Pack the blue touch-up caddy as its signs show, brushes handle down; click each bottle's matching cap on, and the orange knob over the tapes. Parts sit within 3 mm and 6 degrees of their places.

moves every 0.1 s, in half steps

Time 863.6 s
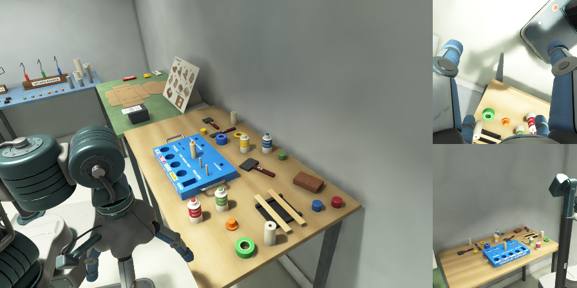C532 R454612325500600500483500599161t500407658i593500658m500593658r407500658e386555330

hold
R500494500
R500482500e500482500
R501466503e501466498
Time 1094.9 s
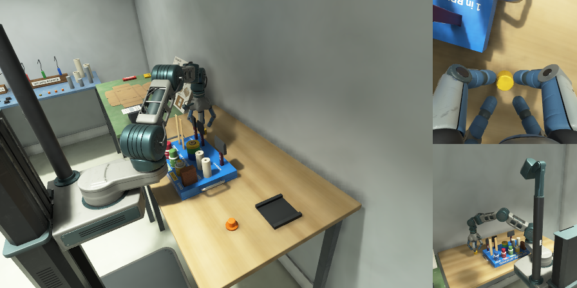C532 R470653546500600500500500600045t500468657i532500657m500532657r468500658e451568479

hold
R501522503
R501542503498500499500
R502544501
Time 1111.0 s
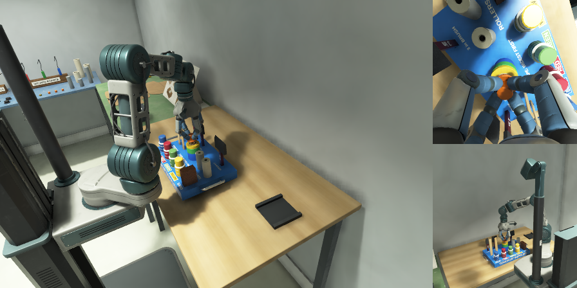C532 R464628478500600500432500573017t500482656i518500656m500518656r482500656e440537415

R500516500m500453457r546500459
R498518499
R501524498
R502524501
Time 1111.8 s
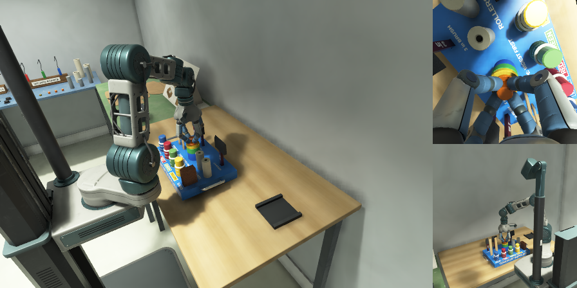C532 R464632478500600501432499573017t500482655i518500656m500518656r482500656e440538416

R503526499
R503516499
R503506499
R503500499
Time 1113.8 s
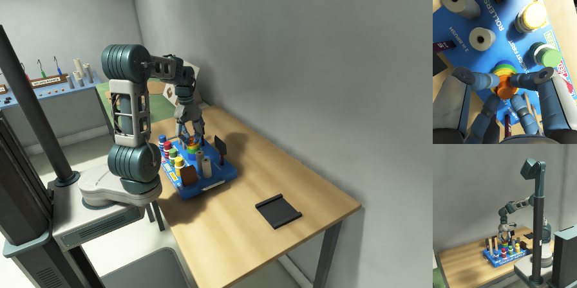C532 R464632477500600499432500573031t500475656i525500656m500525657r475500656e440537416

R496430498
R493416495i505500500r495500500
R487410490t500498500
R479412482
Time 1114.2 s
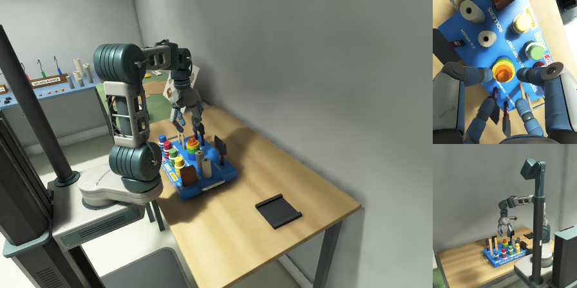C532 R463616477500600500432500573057t500462657i538500657m500538657r462500657e437536410

R472420475i501500500r499500500
R469428471
R470444474
R475460478
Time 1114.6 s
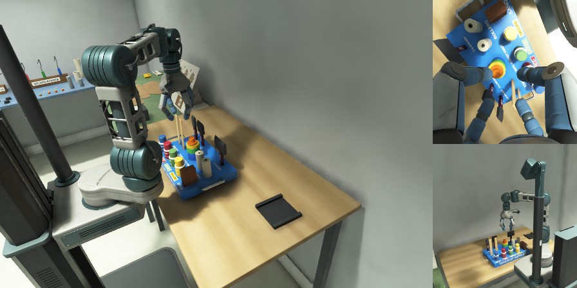C532 R457599471500600500432500573059t500461657i539500657m500539657r461500657e434535402

R486480487
R495494496
hold
hold
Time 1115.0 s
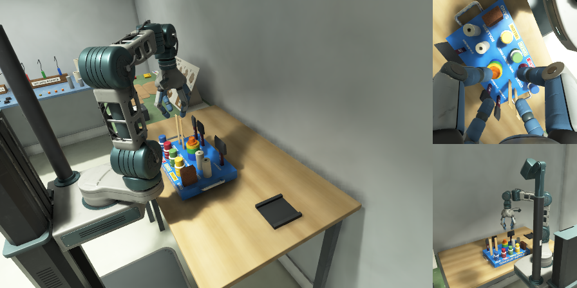C532 R455596469500600500432500573059t500461657i539500657m500539657r461500657e434535400

R497510516500490500500t500504500i496500500m500496500r504500500
R493522536500480500500
R491534553500472500500i496500500r504500500
R489540561500468500500i499500500m500500501r501500500
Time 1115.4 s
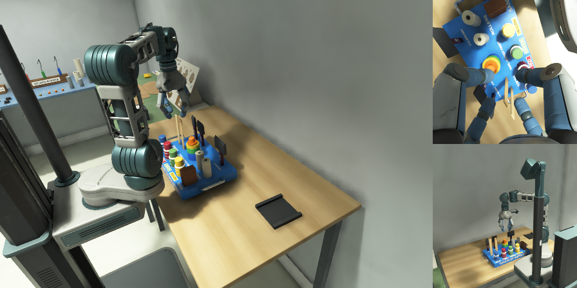C532 R454600476500600500423500564051t500465657i535500657m500535657r465500657e435535406

R490542563500464500500t500502500i496500499m500496499r505500499
R489542565500464500500i498500500m500497500r502500500
R488540563502466501500i496500499m500497499r503500499
R489536556503468499500t500501501i500500501m500500501r500500501
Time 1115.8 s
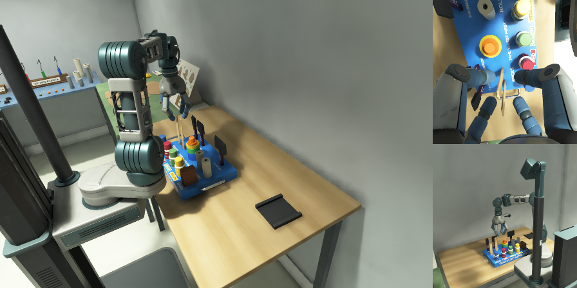C532 R451609489500600499409500542047t500467657i532500657m500532657r467500657e438536419

R492528544503474499500t500502499i497500499m500497499r503500499
R495522533500482500500t500500501i501500501m500501501r499500501
R497524516m500500501
R498532504t500500501m500501501r499500501
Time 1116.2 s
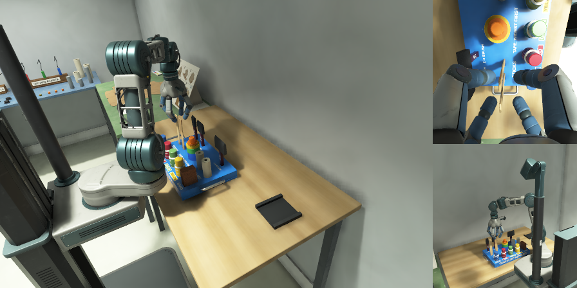C532 R450615497500600499404500529047t500467658i532500657m500532657r468500657e439537427

R499530497503500499500
R501524498
R500514500
R500506500
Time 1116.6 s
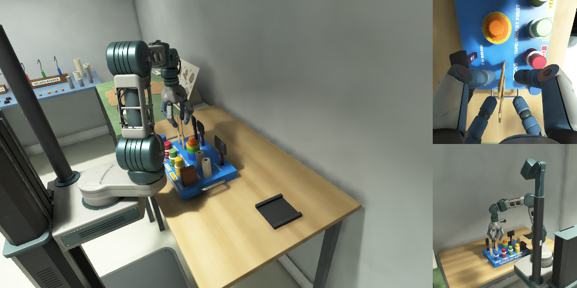C532 R450620496500600500404500529046t500468658i533500658m500533658r467500658e439538427

hold
Rt500507500i494500500m500494500r507500500
Rt500513500i488500500m500488500r513500500
Rt500513500i487500500m500488500r513500500
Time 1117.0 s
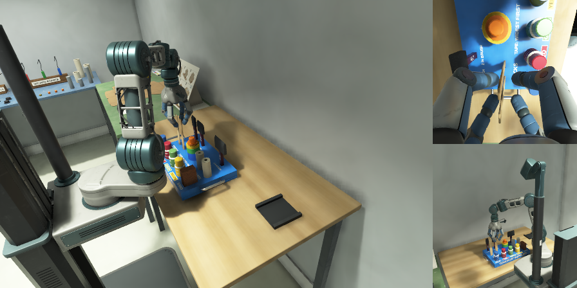C532 R450620496500600500404500529029t500477658i525500658m500525658r476500658e439538427

Rt500507500i492500500m500494500r506500500
Rt500504500i494500500m500494500r505500500
Rt500504498i495500498m500495498r505500498
Rt500501500i498500500m500497500r502500500
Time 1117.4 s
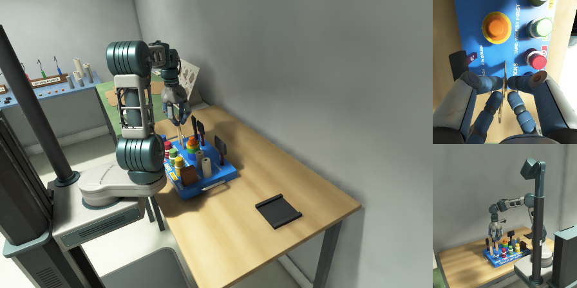C532 R450620496500600500404500529015t500484657i518500657m500518657r483500657e439538427

Rm500499500r501500500
Rt500499500
hold
hold
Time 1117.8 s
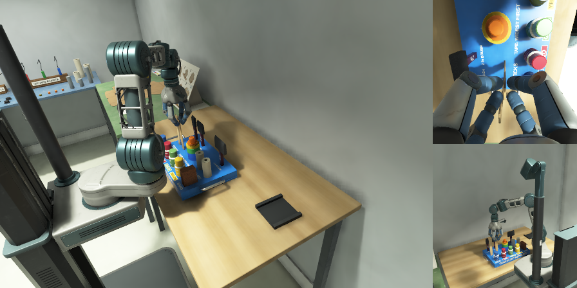C532 R450620496500600500404500529016t500483657i518500658m500518657r483500658e439538427

hold
Rt500496500i503500500m500503500r496500500
Rt500485500i515500500m500515500r485500500
hold
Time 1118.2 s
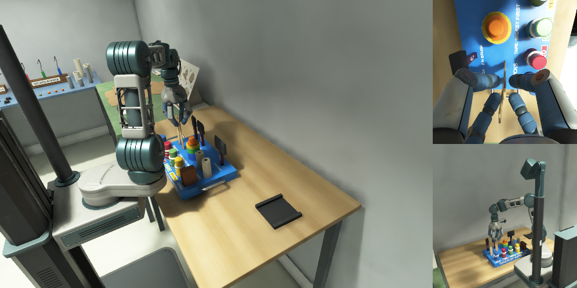C532 R450620496500600500404500529026t500477657i522500658m500522658r478500658e439538427

hold
hold
hold
hold
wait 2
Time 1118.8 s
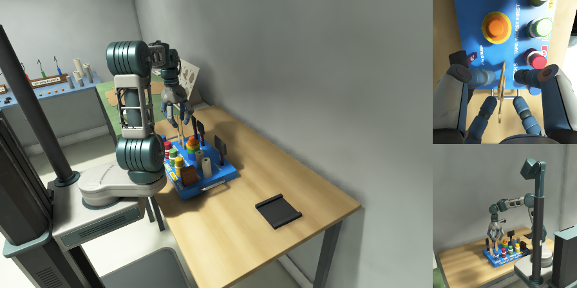C532 R450620496500600500404500529046t500468657i533500658m500533657r468500658e439538427

R498484504
R497464507
R487464525
R477476544
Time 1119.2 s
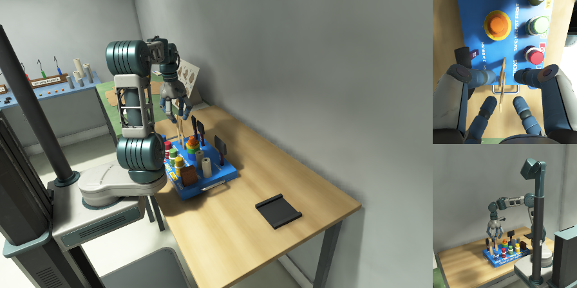C532 R449614499500600500404500529046t500468657i533500658m500533657r468500658e438537428

R472490551e498512545
R477500543e499516539
R486512522
R494526508
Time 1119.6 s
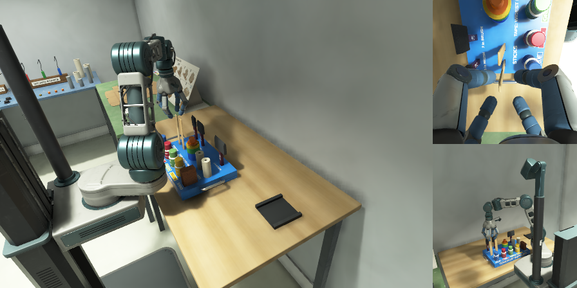C532 R444614507500600500404500529046t500468657i533500658m500533657r468500658e438540436

R499532502
R501528498
R501518498
hold
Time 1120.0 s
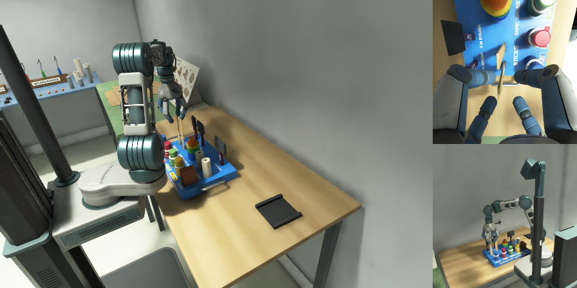C532 R444620507500600500404500529046t500468657i533500658m500533657r468500658e438540437

hold
Rt500503500i495500500m500496500r504500500
Rt500511500i487500500m500488500r512500500
Rt500511500i487500500m500488500r512500500
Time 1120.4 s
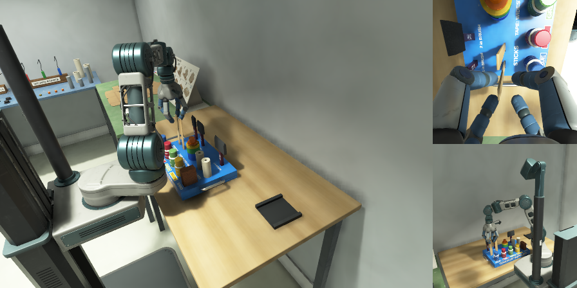C532 R444620507500600500404500529033t500475657i525500658m500526658r474500658e438540437

Rt500509500i495500499
Rt500503499i493500498m500494498r506500498
Rt500502500i497500500m500497500r503500500
Rt500501500i497500499m500497499r503500499
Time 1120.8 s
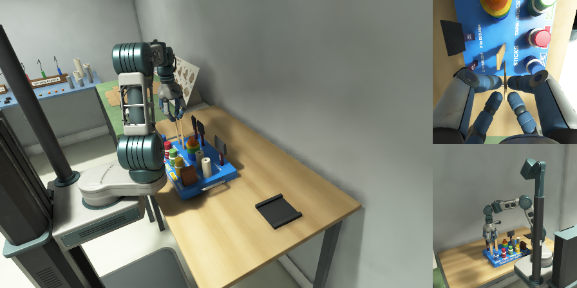C532 R444620507500600500404500529020t500480657i518500657m500519657r482500657e438540437

Rt500503499i496500498m500495498r505500498
Rt500499500i499500500m500499500r501500500
Rt500502499i496500499m500496499r504500499
Rt500502499i496500499m500497499r503500499
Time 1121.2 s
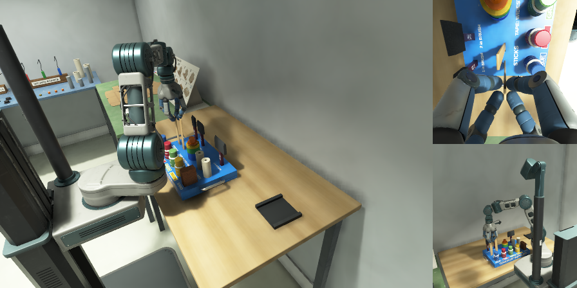C532 R444620507500600500404500529016t500481657i516500656m500516656r484500656e438540437

hold
Rt500502500m500498499r503500499
hold
Ri498500499m500498499
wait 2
Ri499500499r501500499
Ri499500500m500499500r501500500
Rt500498500i502500500m500502500r498500500
Rt500496500i504500500m500504500r496500500
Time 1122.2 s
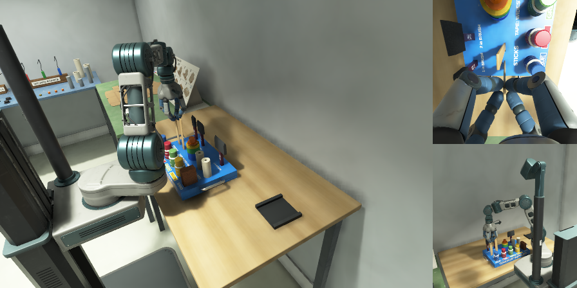C532 R444620507500600500404500529013t500483656i514500656m500515656r485500656e438540437

Rt500491500i510500500m500509500r490500500
Rt500486501i516500501m500515501r484500501
Ri514500502
Rm500509501
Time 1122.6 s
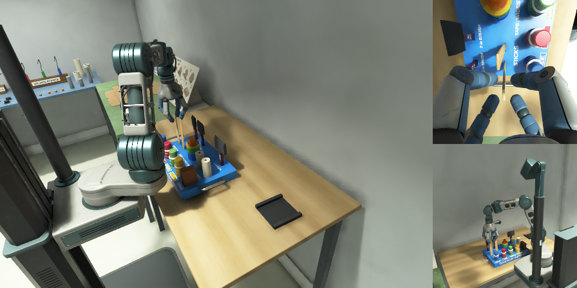C532 R444620507500600500404500529039t500470657i528500657m500528657r471500657e438540437

hold
Rt500499500
Ri501500500r499500500
Ri501500500
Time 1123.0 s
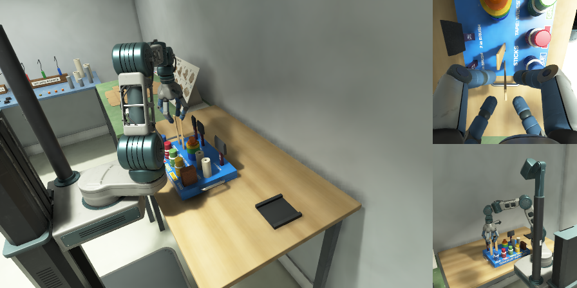C532 R444620507500600500404500529045t500468657i532500657m500532657r468500657e438540437

R500488500t500490500i510500500m500510500r490500500
R497462497t500487500i513500500m500513500r487500500
R492442483
R478434456m500506500
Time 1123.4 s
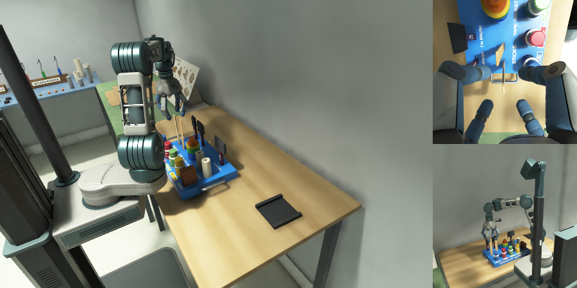C532 R443613506500600500404500529068t500456657i543500657m500543657r457500657e438539434

R466434433
R461436424
R463444430
R470454444
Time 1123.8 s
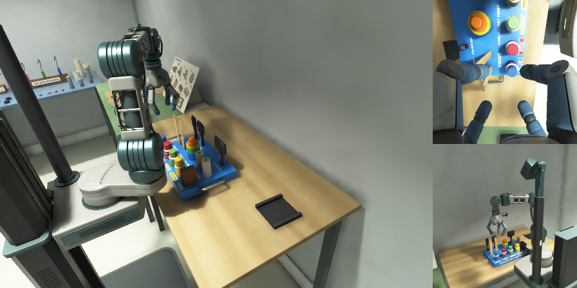C532 R437601493501600501404500529071t500455657i545500657m500545657r455500657e436536419

R478468460
R489484480
hold
hold
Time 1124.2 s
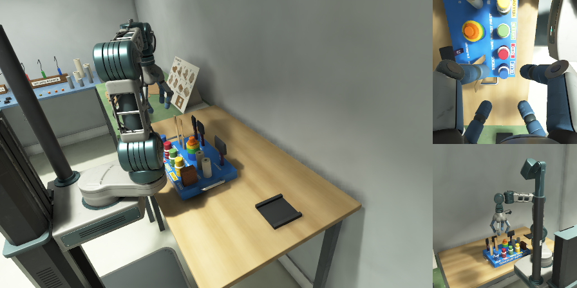C532 R433595486500600500404500529071t500455657i545500657m500545657r455500657e436535414

R523518512t500503500i497500500m500497500r503500500
R544538525t500506500i496500500m500496500r504500500
R560552537499500502500t500504499i494500499m500494499r506500499
R566556539t500504500i496500500m500496500r504500500
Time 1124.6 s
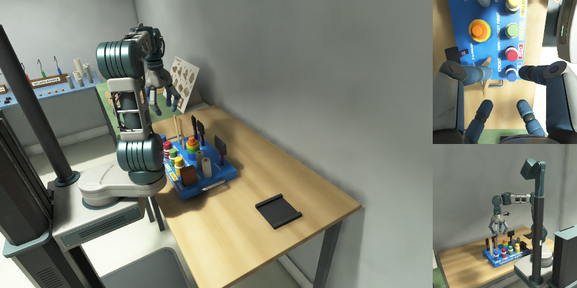C532 R440602491500600499404500529063t500459657i541500657m500541657r458500657e436536419

R558548533t500504500i495500500m500496500r504500500
R542538524m500497501r504500501
R522542514t500504500i496500500m500496500r504500500
R507550505t500503500i497500500m500496500r504500500
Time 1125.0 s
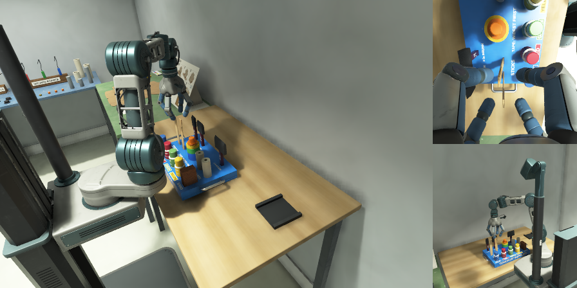C532 R449610496499600499404499529056t500463657i537500657m500538657r463500657e439537426

R500546500i496500499m500496499r504500499
R499536497i499500500m500498500r502500500
R498522499t500502499i496500499m500496499r504500499
R500508500t500499500i501500500m500501500r499500500
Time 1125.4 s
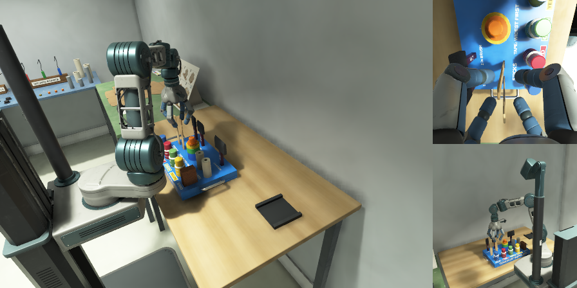C532 R450620496499600500404500529049t500466657i533500657m500533657r467500657e439538427

R500500500t500502499i496500499m500497499r504500499
Rt500503501i497500501m500497501r503500501
Rt500510501i490500501m500490501r510500501
Rt500510501i490500501m500490501r510500501
